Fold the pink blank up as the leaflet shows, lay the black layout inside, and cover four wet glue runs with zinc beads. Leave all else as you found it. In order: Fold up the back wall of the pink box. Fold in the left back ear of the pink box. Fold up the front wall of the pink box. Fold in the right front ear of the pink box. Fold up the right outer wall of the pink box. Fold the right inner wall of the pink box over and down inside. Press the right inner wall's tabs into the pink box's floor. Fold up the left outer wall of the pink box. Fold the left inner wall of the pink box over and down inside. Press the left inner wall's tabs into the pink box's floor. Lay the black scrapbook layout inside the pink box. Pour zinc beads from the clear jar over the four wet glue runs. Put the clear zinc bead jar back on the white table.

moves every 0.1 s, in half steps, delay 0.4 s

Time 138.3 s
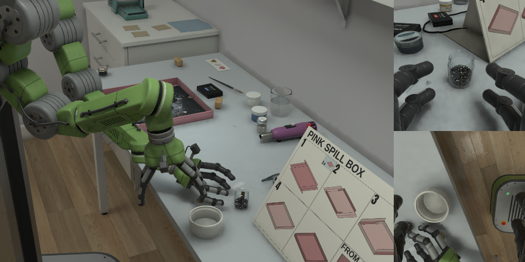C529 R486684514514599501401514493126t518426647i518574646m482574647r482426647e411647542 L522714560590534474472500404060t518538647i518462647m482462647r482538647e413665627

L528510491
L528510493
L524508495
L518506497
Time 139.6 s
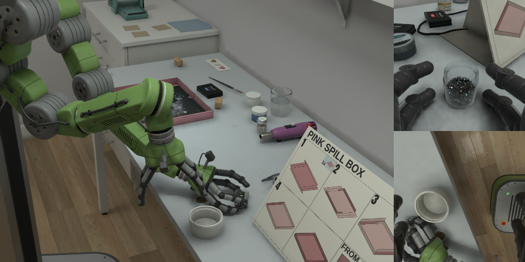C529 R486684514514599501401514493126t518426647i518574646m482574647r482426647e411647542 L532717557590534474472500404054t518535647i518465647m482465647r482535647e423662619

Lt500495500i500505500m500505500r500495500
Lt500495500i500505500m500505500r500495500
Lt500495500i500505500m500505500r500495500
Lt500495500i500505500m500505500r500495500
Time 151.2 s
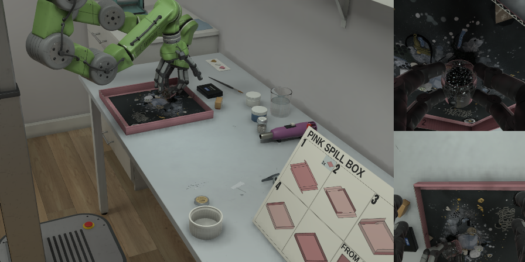C529 R486682678513599505409514461126t518426647i518574646m482574647r482426647e426648625 L477714731477592468581500441030t519523646i518476646m482476646r482523646e423637722

L501498502
L505498504
L507498504498500499500
L507498504
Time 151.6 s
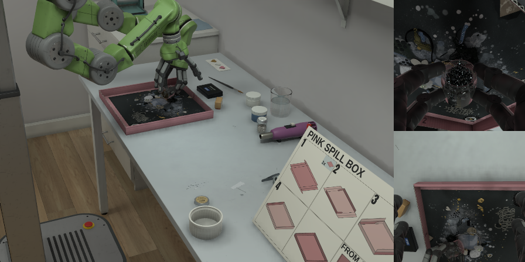C529 R486681677513599505409514461126t518426647i518574646m482574647r482426647e426648625 L476714730476591467581500441030t519523646i518476646m482476646r482523646e422637722

L505496506
L505498506
L505498506
L505498504499500502500
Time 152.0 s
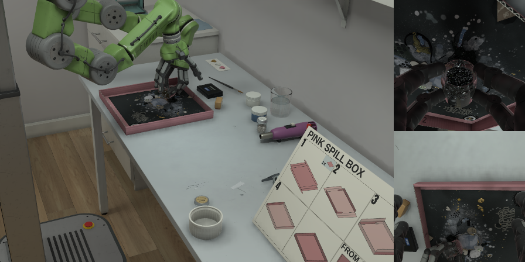C529 R486682678513599505409514461126t518426647i518574646m482574647r482426647e426648625 L478714731476591466581500441030t519523646i518476646m482476646r482523646e425636723

L507496504
L507496504
L505498506
L505498506498500499500e512496508
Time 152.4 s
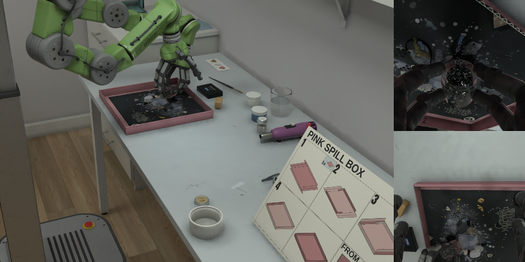C529 R486682677513599505409514461126t518426647i518574646m482574647r482426647e426648625 L479714732475591466581500441030t519523646i518476646m482476646r482523646e427634724

Re503500503 L505498504e512500508
L505498504
L501496504
L475496505505500497500e469526491
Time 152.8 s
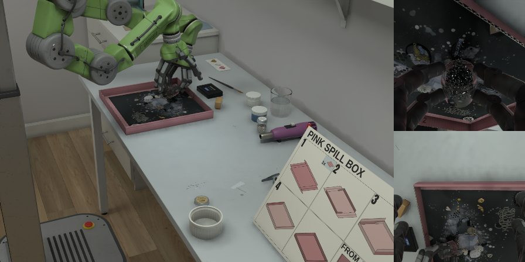C529 R486682677513599505409514461126t518426647i518574646m482574647r482426647e426648625 L481714734475590465581500441030t519523646i518476646m482476646r482523646e429633726

L446496505508500494500e432552477
L428496504506500495500
L425496505
L450502506496500505500
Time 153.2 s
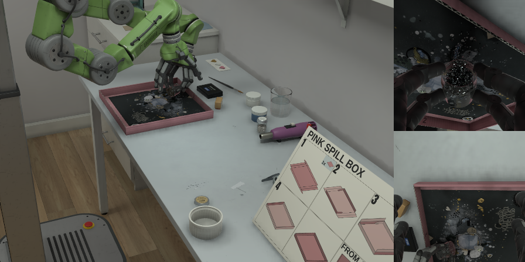C529 R486682678513599505409514461126t518426647i518574646m482574647r482426647e426648625 L480714735475591466581500441030t519523646i518476646m482476646r482523646e428635726

L482504505489500509500
L502502507
L506500508494500505500
L503498505
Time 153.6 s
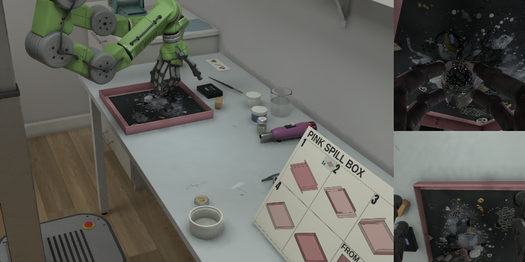C529 R486681677513599505409514461126t518426647i518574646m482574647r482426647e426647624 L467713736477592468581500442030t519523646i518476646m482476646r482523646e414642722

L501496504
L500496506
L502496507500500500500
L504498507
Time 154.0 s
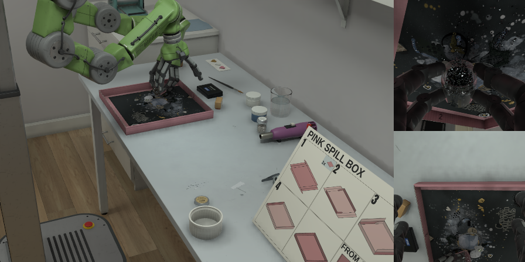C529 R487682678513599505409514461126t518426647i518574646m482574647r482426647e426647624 L468714738473589463581500442030t519523646i518476646m482476646r482523646e418639725

L507500506
L505498506499500502500
L504496507
L499498502
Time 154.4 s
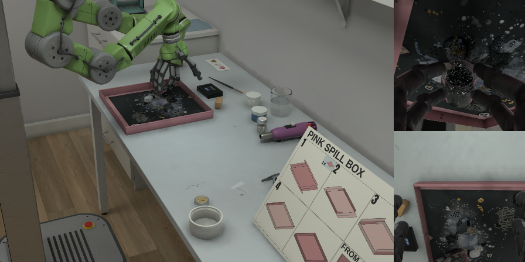C529 R486681678513599505409514461126t518426647i518574646m482574647r482426647e426647624 L469713739473589463581500442030t519523646i518476646m482476646r482523646e420638727

L495498494
L492498491498500499500
L492498491
L494498492
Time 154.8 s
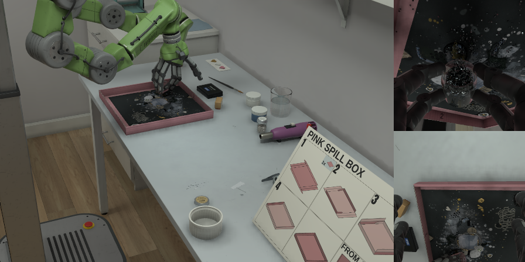C529 R486682678513599505409514461126t518426647i518574646m482574647r482426647e426647624 L470714741472589462581500442030t519523646i518476646m482476646r482523646e422637728

L495498490
L493498489499500502500
L494496492
L492498491
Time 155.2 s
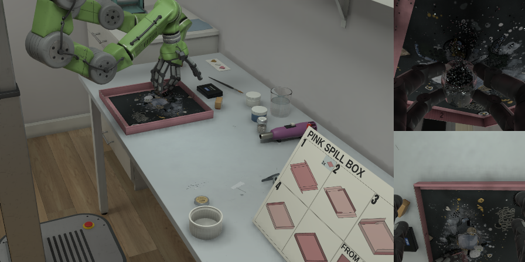C529 R486682678513599505409514461126t518426647i518574646m482574647r482426647e426647624 L469714739473588462581500442030t519523646i518476646m482476646r482523646e420638727

L492498491
L492498491506500495500
L494496492514500489500
L492496491519500487500
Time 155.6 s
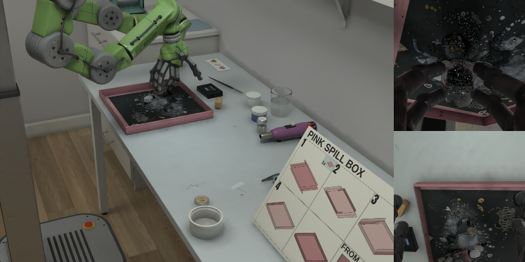C529 R486682678513599505409514461126t518426647i518574646m482574647r482426647e426647624 L468713738472588462581500442030t519523646i518476646m482476646r482523646e419639726

L494494492519500487500
L495494494511500491500
hold
hold
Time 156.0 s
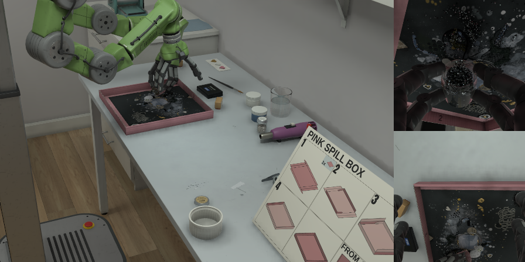C529 R486682678513599505409514461126t518426647i518574646m482574647r482426647e426647624 L467713736479593471581500442030t519523646i518476646m482476646r482523646e413643721

hold
hold
hold
L497498497502500501500
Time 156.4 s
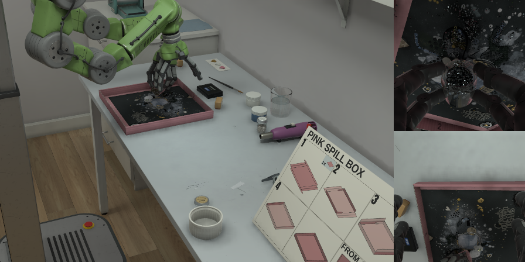C529 R486682677513599505409514461126t518426647i518574646m482574647r482426647e426647625 L467713736482595474581500442030t519523646i518476646m482476646r482523646e409644719

hold
hold
hold
L509502513487500509500
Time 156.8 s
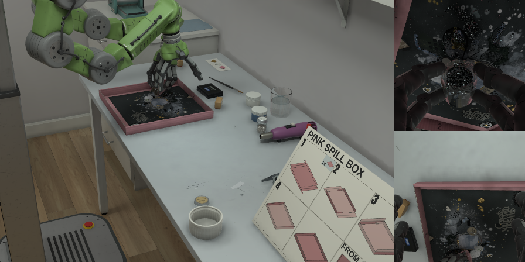C529 R486682678513599505409514461126t518426647i518574646m482574647r482426647e426647624 L466713736481595474581500442030t519523646i518476646m482476646r482523646e409644719

L516504524476500516500
L516500522479500515500
L507500511486500511500
L503498505492500506500
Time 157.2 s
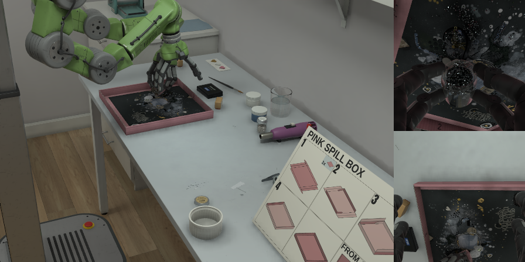C529 R486681677513599505409514461126t518426647i518574646m482574647r482426647e426647625 L467713737479593471581500441030t519523646i518476646m482476646r482523646e412643721

L502496507
L502496507
L504496507
L506498508
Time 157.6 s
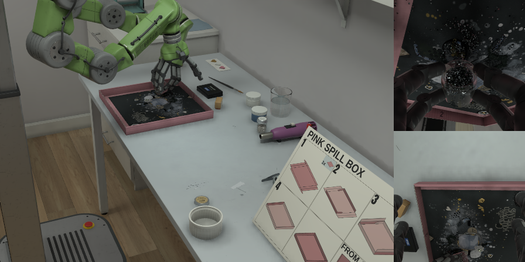C529 R487682678513599505409514461126t518426647i518574646m482574647r482426647e426647624 L469714740470587460581500441030t519523646i518476646m482476646r482523646e423636729

L502498509
L479496515503500497500
L454494522508500494500
L439494528
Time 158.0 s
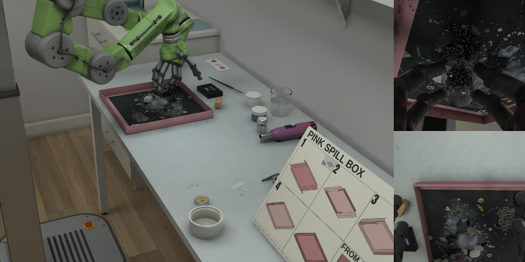C529 R486681677513599505409514461126t518426647i518574646m482574647r482426647e426647624 L470713742471587460581500441030t519523646i518476646m482477646r482523646e425634731

L442496526
L465502519494500505500
L489504509489500509500
L499500502
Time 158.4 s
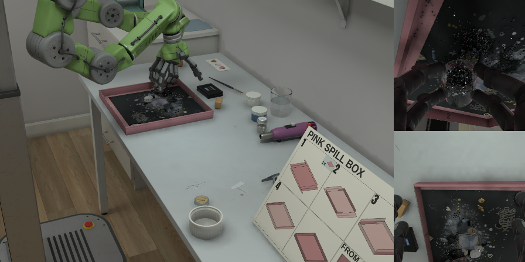C529 R486681677513599505409514461126t518426647i518574646m482574647r482426647e426647624 L462713747473589463581500442030t519523646i518476646m482477646r482523646e417638729

L497498495497500503500
L491498489
L489496488
L490498491498500499500
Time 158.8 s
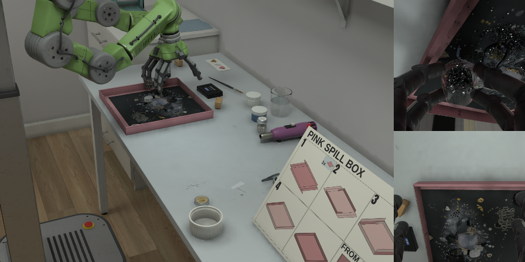C529 R486682678513599505409514461126t518426647i518574646m482574647r482426647e426647625 L459713749470586458581500442030t519523646i518476646m482477646r482523646e417636733

L492498493498500501500
L492500493
L494498492
L492498491
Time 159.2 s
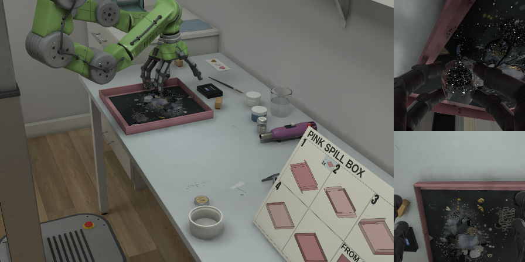C529 R486681677513599505409514461126t518426647i518574646m482574647r482426647e426647624 L458713747470586458581500442030t519523646i518476646m482477646r482523646e416637731

L492496491
L493498489498500501500
L497498489
L497498489
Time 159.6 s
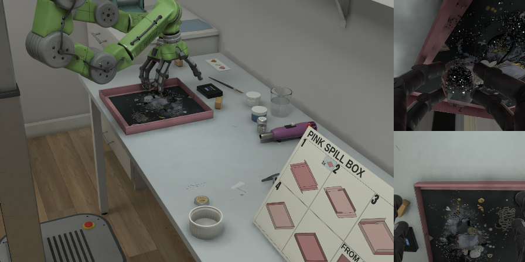C529 R486682678513599505409514461126t518426647i518574646m482574647r482426647e426647624 L456713746469585457581500442030t519523646i518476646m482477646r482523646e415637731

L499498489
L499498489
L501498490
L503498490499500502500
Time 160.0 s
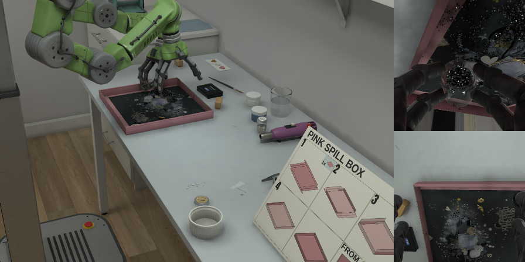C529 R486682678513599505409514461126t518426647i518574646m482574647r482426647e426647624 L455713744469584456581500442030t519523646i518476646m482477646r482523646e414637730

L503498490
L503498490
L503498490498500499500
L501498490
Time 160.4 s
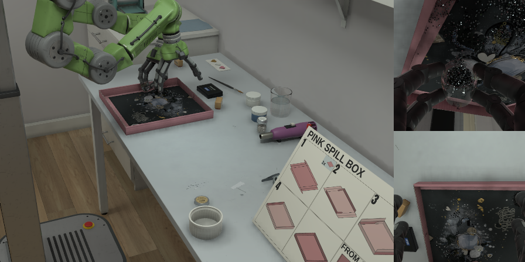C529 R486681678513599505409514461126t518426647i518574646m482574647r482426647e426647624 L456713742468584456581500442030t519523646i518476646m482477646r482523646e414638729

L501498490
L501498490
L501498490499500502500
L503498490
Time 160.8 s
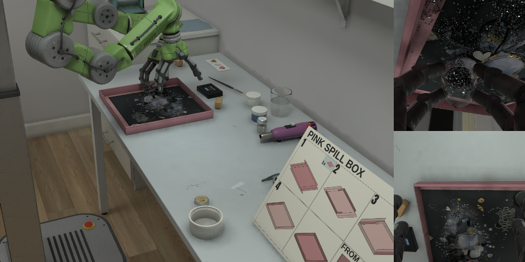C529 R486682678513599505409514461126t518426647i518574646m482574647r482426647e426647624 L457713741468584455581500442030t519523646i518476646m482477646r482523646e415638728

L503498490
L501498490498500499500
L502498488
L502498488
